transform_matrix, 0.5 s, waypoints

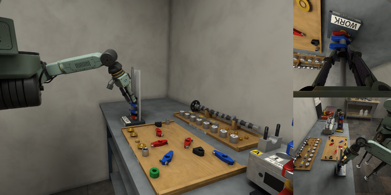R 711 33 146, 48 -9 -87, 18 98 0, 31. Base. Camera 138 -583 327, 73 65 -21, 66 -75 0
matrix: -0.858 0.178 0.482 0.711 0.155 0.984 -0.087 0.033 -0.489 0.000 -0.872 0.146; gripper: 0.031
base: 0.000 0.000 0.000

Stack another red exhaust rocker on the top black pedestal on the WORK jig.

matrix: -0.861 0.183 0.475 0.712 0.162 0.983 -0.085 0.033 -0.483 0.004 -0.876 0.141; gripper: 0.040
